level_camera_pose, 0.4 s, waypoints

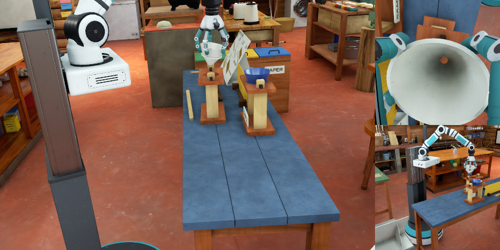R 88 358 1638, -3 100 1, -69 -3 72, 99, tips 0 -63 146, 53 -17 146, 32 44 146, -32 44 146, -56 -18 146. Base. Camera 713, -3 40 91, 100 7 0
R522590660497600501431497572099t500500500i500500500m500500500r500500500l500500500 B500500500

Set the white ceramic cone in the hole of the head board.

R520597679515599500424512564084t500511499i483505497m491487497r510486497l516504498
